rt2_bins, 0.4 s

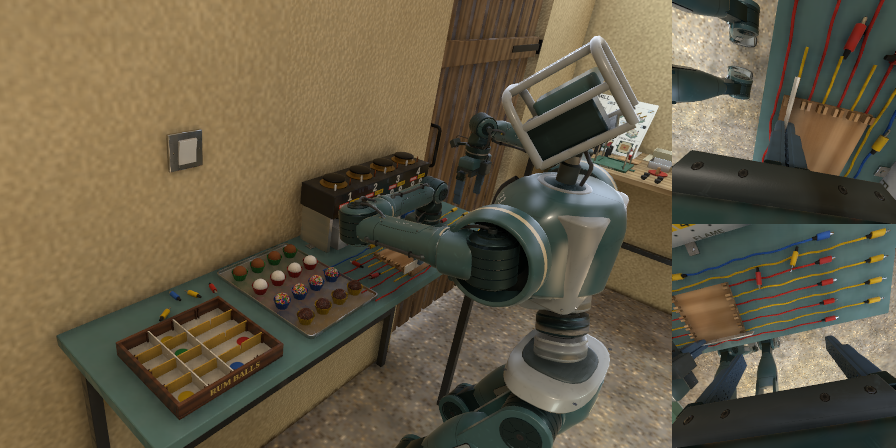R 357 -302 177, 0 -1 -100, 0 -100 1, 110. L 355 -83 39, 0 0 -100, 100 -1 0, 2. Base. Camera -226 1010 731, 56 -69 -45, -74 -67 10

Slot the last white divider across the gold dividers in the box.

0 128 128 128 128 128 128 0 133 175 164 128 127 161 255 128 128 128
